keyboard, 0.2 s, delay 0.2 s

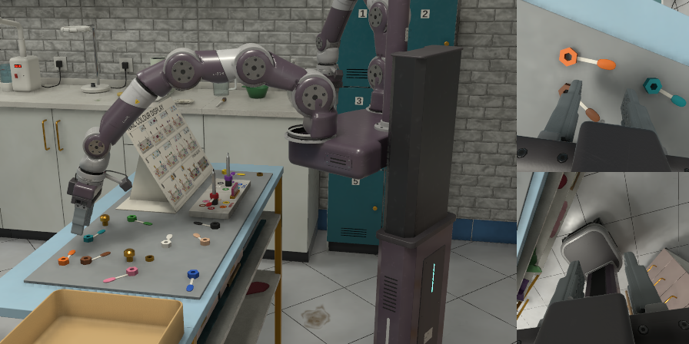R 223 452 2067, 0 100 1, 87 0 49, 48. L -450 610 1461, -27 96 2, 3 -1 100, 47. Base. Camera 698, 0 31 95, 100 1 0

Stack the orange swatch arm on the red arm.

L> a9 f12 s11 e1
